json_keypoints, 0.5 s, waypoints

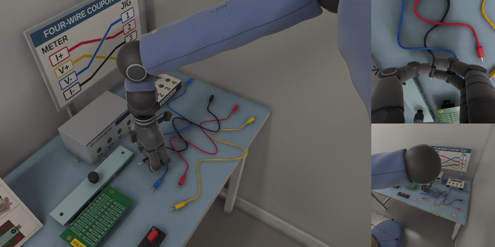R 712 -341 25, 1 0 -100, -100 2 -1, 5, tips 0 -15 157, 15 12 159, -15 13 160. Base. Camera 230 -89 759, 53 -43 -73, -63 -78 0
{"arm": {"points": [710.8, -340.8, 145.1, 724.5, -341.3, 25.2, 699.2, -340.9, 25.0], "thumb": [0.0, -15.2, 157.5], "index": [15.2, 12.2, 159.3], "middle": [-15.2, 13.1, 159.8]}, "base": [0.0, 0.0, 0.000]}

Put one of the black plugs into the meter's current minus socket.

{"arm": {"points": [742.3, -367.3, 166.0, 751.2, -373.2, 46.0, 734.1, -362.7, 45.9], "thumb": [0.0, -10.2, 155.5], "index": [15.2, 8.4, 158.3], "middle": [-15.2, 8.2, 157.8]}, "base": [0.0, 0.2, 0.000]}
